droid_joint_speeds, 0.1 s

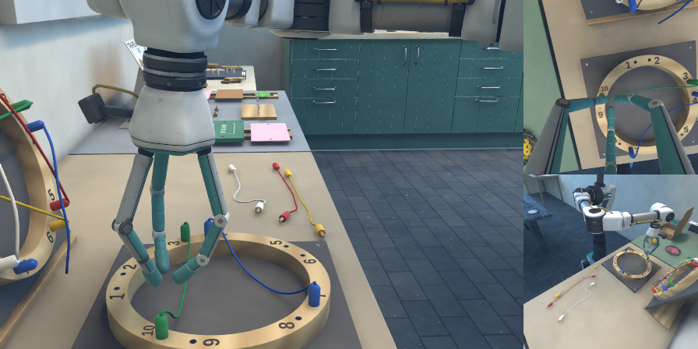R joints 100 27 -87 88 -95 92 9, 598 -31 867, 10 -2 -99, -62 -78 -5, 15, tips 0 -14 199, 12 7 199, -12 7 199. Torso joints 242. Base. Camera 506 465 1145, -2 -95 -32, -100 3 0

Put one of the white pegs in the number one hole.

[0.21, 0.70, -0.12, 1.28, -0.83, -0.12, 0.32, 0.87, 0.000, 0.000, 0.000, 0.000, 0.000, 0.000, 0.000, 0.000, 0.000, 0.000, 0.000, 0.000, 0.00]
